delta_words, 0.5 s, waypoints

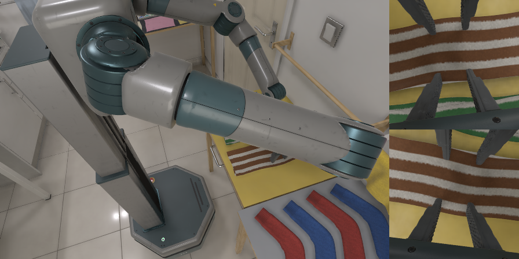R 292 846 504, -6 98 17, 96 0 29, 48. L 266 844 600, 5 99 -16, -96 0 -29, 47. Base. Camera 1641, -7 77 63, 100 9 0

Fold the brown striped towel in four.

R left 1 down 17 away 1 tipaway 0 L right 2 down 16 near 3 tipaway 0 B500500500
